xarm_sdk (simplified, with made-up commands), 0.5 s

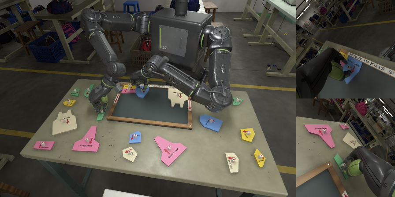R 547 -140 25, 3 -1 -100, 82 -56 3, 1, tips 15 35 125, 16 58 126, 7 44 65, -10 42 57, -22 41 52. L 320 -62 40, 0 -4 -100, 15 99 -4, 14, tips 15 -26 124, 15 -65 126, 6 -44 66, -10 -42 59, -22 -40 54. Base. Camera 867 366 608, -60 -42 -69, -55 84 -3
right.set_servo_cartesian([547.0, -139.9, 24.6, 178.2, -0.2, 55.6])
right.set_gripper_position(6)
right.move_thumb(15.0, 35.2, 124.5)
right.move_index(15.8, 57.6, 125.7)
right.move_middle(6.7, 44.1, 64.8)
right.move_ring(-10.2, 42.0, 57.3)
right.move_little(-21.8, 41.1, 52.0)
left.set_servo_cartesian([319.9, -61.6, 40.4, -177.9, 0.5, 171.3])
left.set_gripper_position(124)
left.move_thumb(14.7, -25.5, 124.5)
left.move_index(15.2, -64.7, 125.6)
left.move_middle(6.5, -44.4, 65.5)
left.move_ring(-9.7, -41.6, 59.1)
left.move_little(-21.7, -40.2, 53.6)
base.move(0.0, 0.0, 0.0)

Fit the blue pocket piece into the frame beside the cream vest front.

right.set_servo_cartesian([537.1, -137.3, 48.8, 178.2, -0.2, 55.4])
right.set_gripper_position(0)
right.move_thumb(15.1, 42.5, 122.2)
right.move_index(16.8, 50.2, 123.3)
right.move_middle(6.6, 44.0, 64.6)
right.move_ring(-10.2, 43.0, 56.9)
right.move_little(-21.6, 41.5, 51.6)
left.set_servo_cartesian([405.2, -12.8, 60.1, -177.8, 0.4, 171.1])
left.set_gripper_position(122)
left.move_thumb(14.7, -25.7, 124.4)
left.move_index(14.9, -68.4, 126.0)
left.move_middle(6.5, -41.6, 71.6)
left.move_ring(-9.7, -41.3, 63.8)
left.move_little(-21.9, -40.2, 58.5)
base.move(-0.1, -0.1, 0.0)
